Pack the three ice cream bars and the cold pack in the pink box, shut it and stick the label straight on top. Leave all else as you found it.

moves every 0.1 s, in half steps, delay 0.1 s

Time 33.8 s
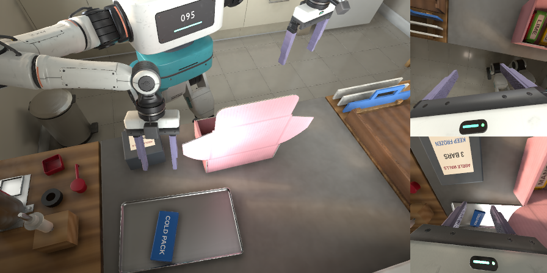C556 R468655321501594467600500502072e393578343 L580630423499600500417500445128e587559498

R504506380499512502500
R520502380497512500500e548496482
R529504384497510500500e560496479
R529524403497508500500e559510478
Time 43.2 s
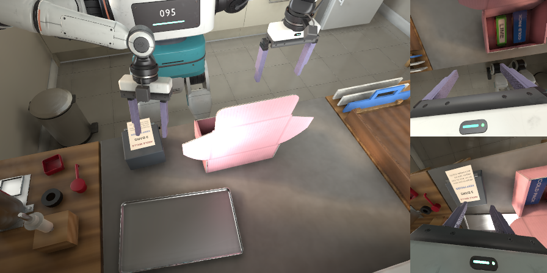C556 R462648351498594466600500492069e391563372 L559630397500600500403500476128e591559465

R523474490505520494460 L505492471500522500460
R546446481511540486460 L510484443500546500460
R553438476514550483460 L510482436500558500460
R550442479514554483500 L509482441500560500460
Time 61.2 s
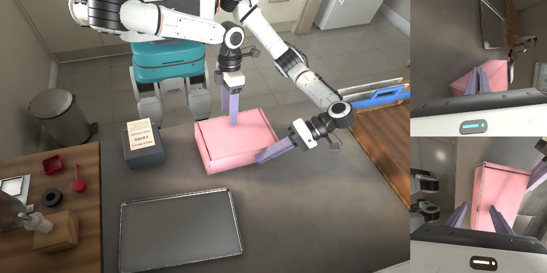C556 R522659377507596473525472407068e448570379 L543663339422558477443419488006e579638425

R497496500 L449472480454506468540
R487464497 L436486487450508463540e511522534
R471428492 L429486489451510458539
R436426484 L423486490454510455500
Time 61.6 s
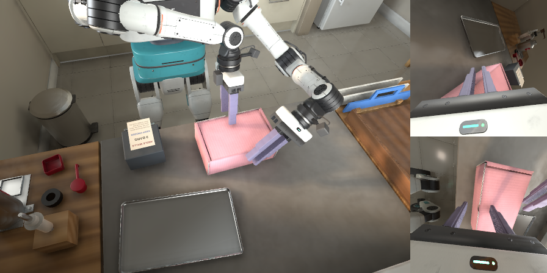C556 R520654377507596473525472407068e444566378 L532657334437567460424437515041e580642430

R404444476e401454479 L425484491455512454500
R387456471e385460480 L431484490459512452500
R384458471e380470486 L433482490462512449500
R386456473e377480493 L436484490466512447500
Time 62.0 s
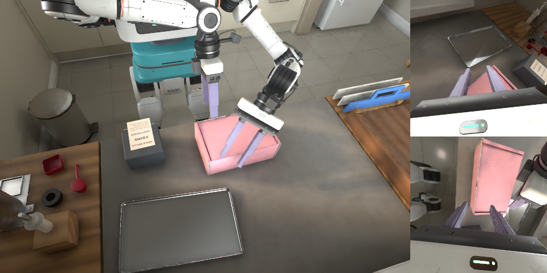C556 R500642372508596473525472407068e420558374 L517654332458570443410477537048e577642427

R386454473e378486502 L438484491470512445500
R386454473e376492511 L436482490471512443500
R386452473e378500518 L435482491475510442500
R386454473e379508526 L434484493479510440500
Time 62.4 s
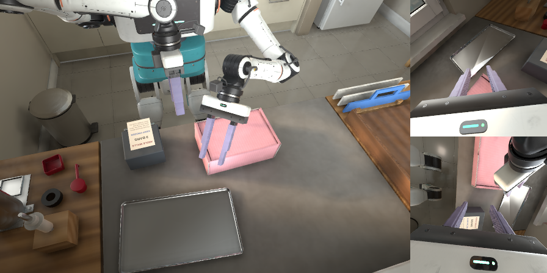C556 R475632366508596473525472407068e393556376 L502650330482569429414525546048e567638413

R384456471e383516534 L434482493483510438500
R384456471e389524539 L434482493486508437500
R384454471e395530544 L434482493489508437500
R384454471e406534547 L434482496495506437500
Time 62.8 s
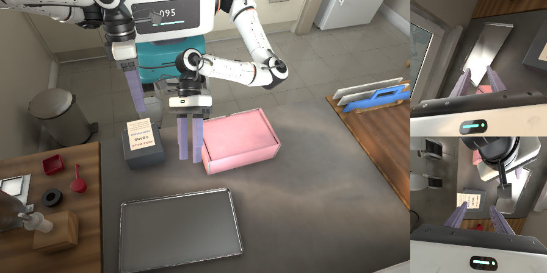C556 R451622360508596473525472407068e367562384 L488646328508562422440566545048e548628398

R384454471e417538549 L433482497496504438500
R386454473e427538549 L424480495500504446500
R393458473 L421480496503502458500
R433474482 L447488499502500478500
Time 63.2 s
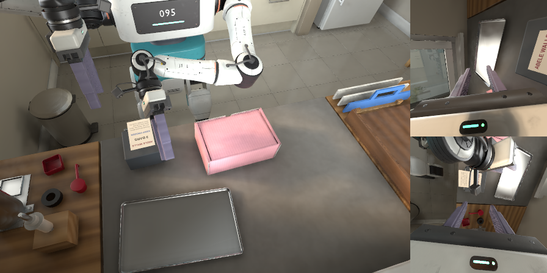C556 R426612354508596473525472407068e351570394 L472642327531552420475585546048e522616391

L482498501499500494500
hold
R500500500
R497500500
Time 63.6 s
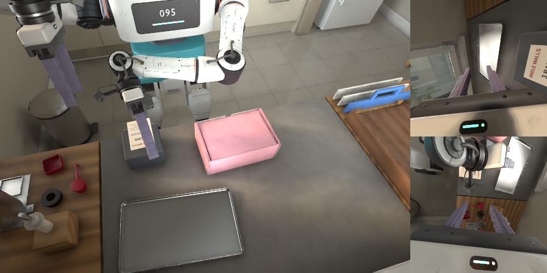C556 R421610352507596473525472407068e350571395 L468641327534550420480587546048e519616391

hold
L500500500
R501500498
R501500498
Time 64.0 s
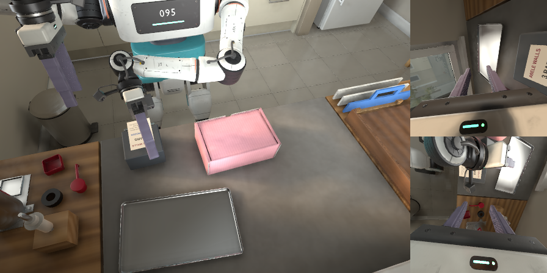C556 R420610352507596473525472407068e350571395 L468641327534550420480587546048e519616391

hold
hold
hold
B493500498
B480500494
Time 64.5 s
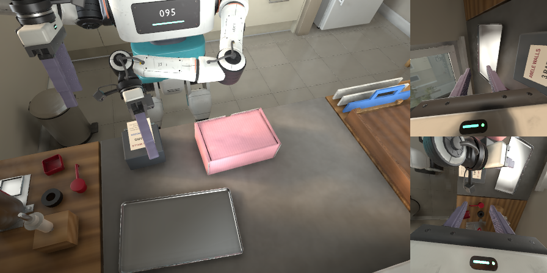C556 R420610352507596473525472407068e350571396 L468641327534550420480587546048e518616392

R500496503 B466500490
R499496504 B454501487
B445501485
B440501483
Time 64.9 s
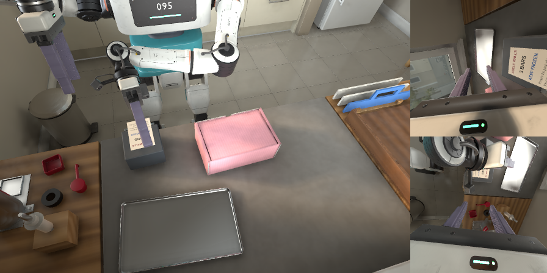C556 R413610369506596473522472406068e343571419 L460641343531550419482587547048e512616408

B439501483
B442501483
B448501485
B457500487
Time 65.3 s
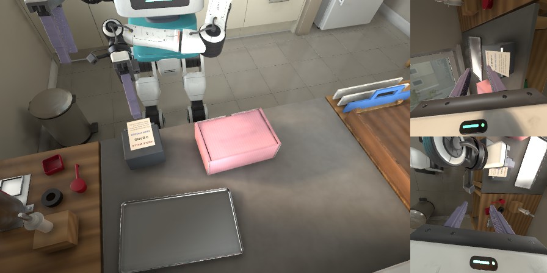C556 R403609398505596472517472406068e335571450 L448641369527550418484587547048e503616430

B468500491
B482500495
hold
hold
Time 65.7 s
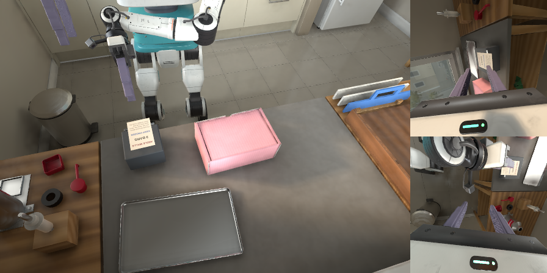C556 R399609411504596472515472405068e333571461 L443641381525550417485587547048e500616439

hold
hold
hold
hold
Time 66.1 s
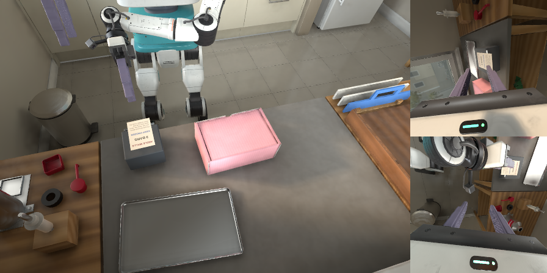C556 R399609410504596472515472405068e333571461 L443641380525550417485587548048e501616438

L496544515
L493582528
L498572509
L507542482
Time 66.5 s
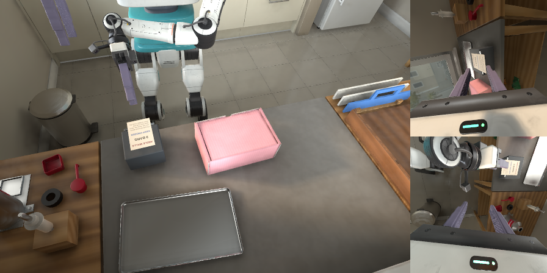C556 R399610410504596472515472405068e333571461 L442652384525550417485587548048e500622440

L509522479
L504512488
hold
hold
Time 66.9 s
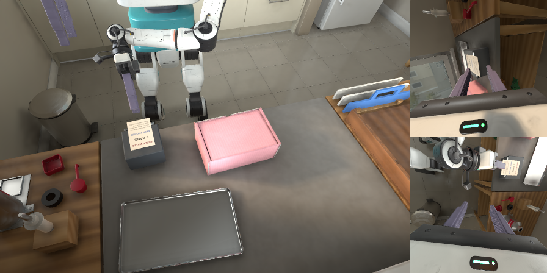C556 R399609410504596472515472405068e333571461 L443656380525550417485587548048e501623440

hold
L511504473
L521510448
L521508448
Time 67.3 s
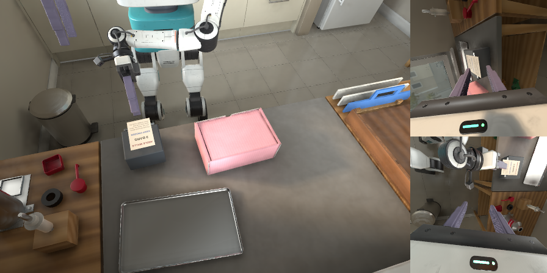C556 R399609410504596472515472405068e333571461 L446658375526550417485587548048e503623440

L510502465500502500500
L504500483
hold
hold
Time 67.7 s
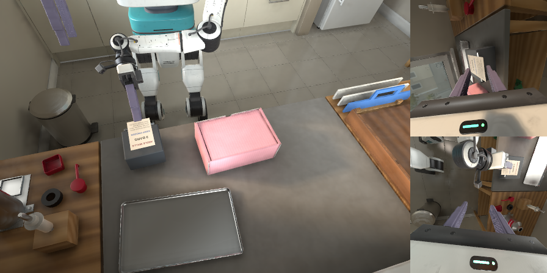C556 R399609410504596472515472405068e333571461 L447658370525550417486587548048e504623439

L499500502500500500460
L500500500500500500460
L500500500500500500460
hold
L500500500500500500460
L502498494
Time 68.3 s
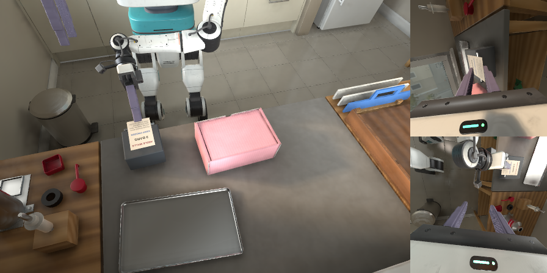C556 R399609411504596472515472405068e333571461 L447658371525550417486587548008e504623439

hold
hold
L501502498
L500494500
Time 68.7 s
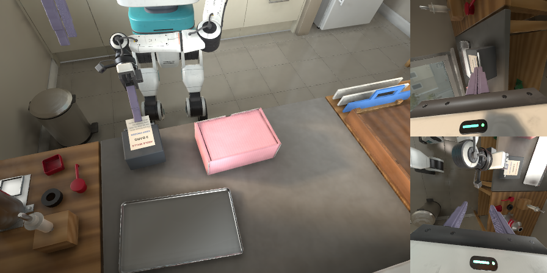C556 R399609410504596472515472405068e333571461 L447657370525550417486587548000e504623439

L499478504
L497454513e496472492
L493434525
L488422537
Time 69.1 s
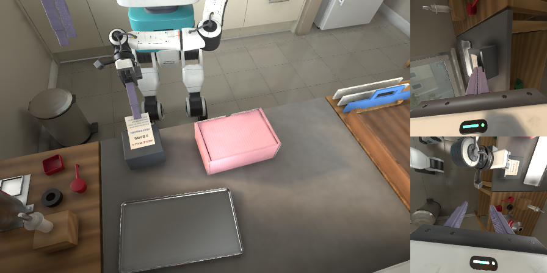C556 R399610410504596472515472405068e333571461 L447650372525550417486587548000e504618438

L487424541
L492452529
hold
hold
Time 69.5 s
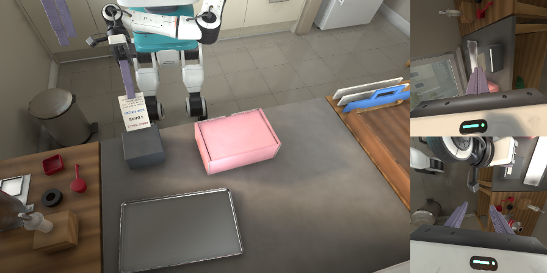C556 R399609410504596472515472405068e333571461 L445638379525550417486587548000e503614437

hold
hold
hold
L500500497
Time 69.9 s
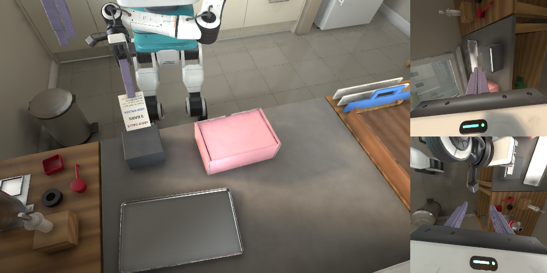C556 R399609410504596472515472405068e333571461 L445638379525550417486587548000e502614437

hold
hold
hold
L550496489503500500500
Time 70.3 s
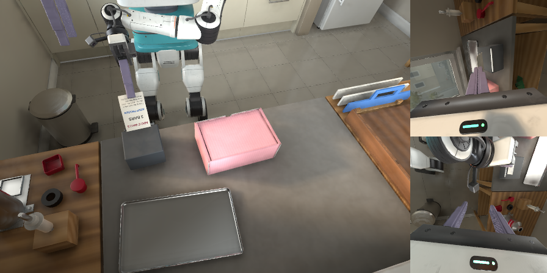C556 R399609410504596472515472405068e333571461 L445638378525550417486587548000e502614437

L600490478504500501500
L621488474506500502500
L618486474506500502500
L615486475507500501500e610490514
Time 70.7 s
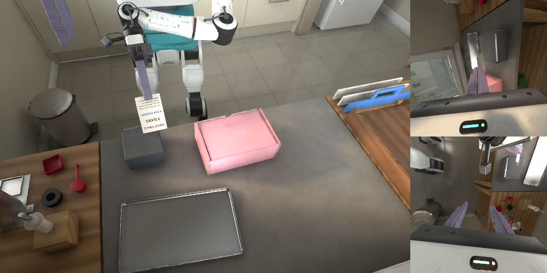C556 R399609410504596472515472405068e333571461 L465636374524553419485585551000e525614437

L617486476507498501500e602488520
L618486474509498502500e598490528
L617488473509498502500e593494534
L615488475507500501500e587494539
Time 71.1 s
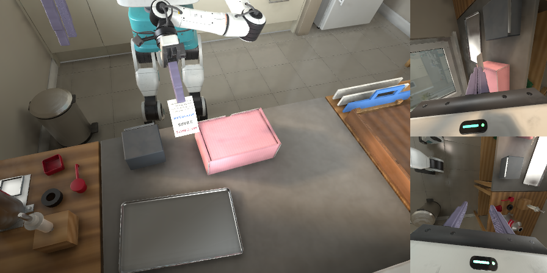C556 R399610410504596472515472405068e333571461 L491633369523558422483581556000e547612443

L615488475506500502500e585490545
L617484476506500502500
L611486477507498501500
L590510480
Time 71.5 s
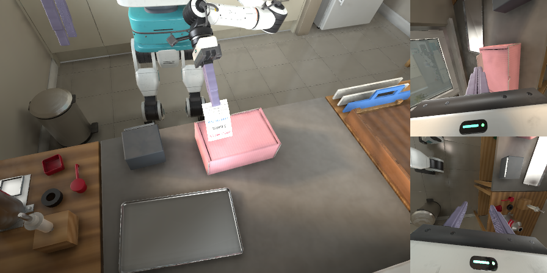C556 R399609410504596472515472405068e333571461 L516630364522563425482578560000e563609453

L563534486503500500500
L533544494502500501500
L510540500
L496536512
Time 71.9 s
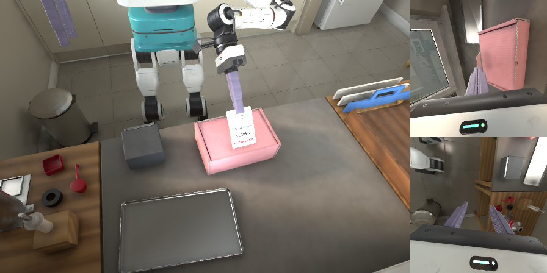C556 R399609410504596472515472405068e333571461 L528636361522564427481576562000e568613458

L491534524
L493536528
L493540525
L493542518
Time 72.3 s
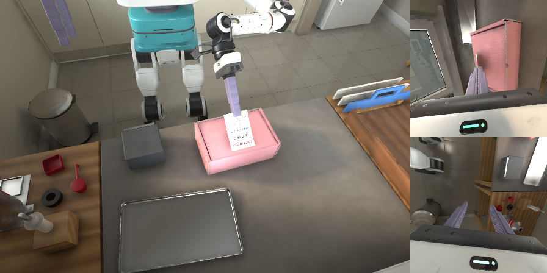C556 R399609410504596472515472405068e333571461 L526644366522564427481577561000e569617461

L496542512
L499532507
L499522504500502500513
hold
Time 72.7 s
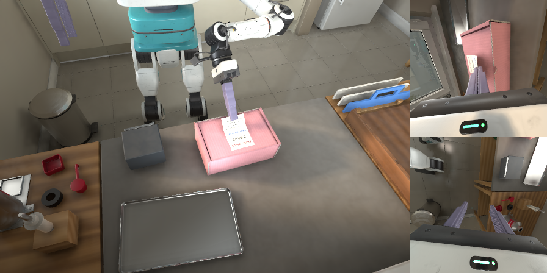C556 R399609410504596472515472405068e333571461 L525652368522564426482577561000e570620462

L500502500
hold
L499498502
L495484516
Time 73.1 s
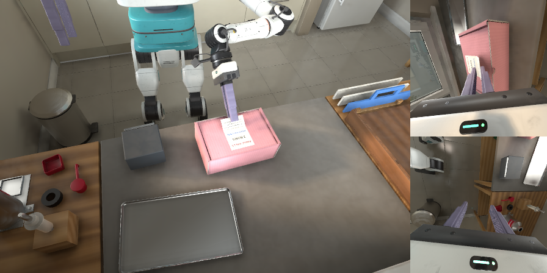C556 R399609410504596472515472405068e333571461 L525653368522564426482577562013e570620463

L489466532
L487456541
L492454532
L505462484e496478489
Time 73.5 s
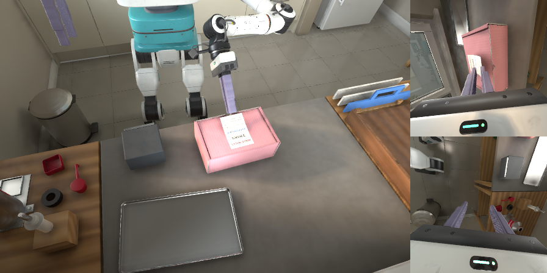C556 R399609410504596472515472405068e333571461 L523645375522564426482577561013e571618463

L520474434e485478477
L527496406e477490474
L528514402500500500500e473500473
L526534410e472506475
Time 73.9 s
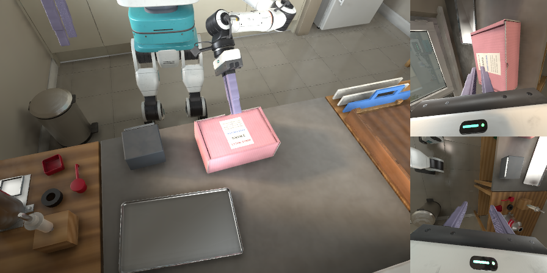C556 R399609410504596472515472405068e333571461 L527642361522565427482576562013e567615458

L522552425
L513554452
L506546477
L502528494
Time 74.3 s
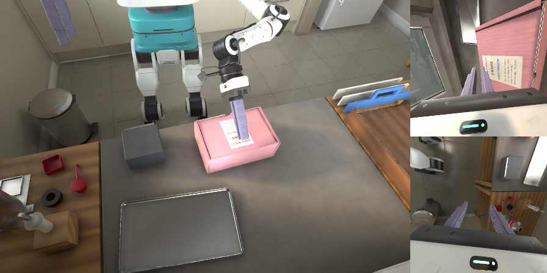C556 R399609410504596472515472405068e333571461 L531652348522565427482576562013e563618455

L500508500
L499492502
L498478509
L491478534
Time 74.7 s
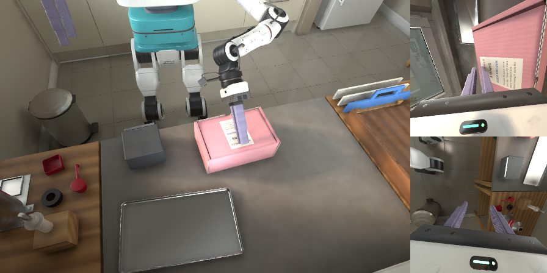C556 R399610410504596472515472405068e333571461 L531652347522564427482577562013e563618455

L485494554
L488518544
L495532519
L498524506
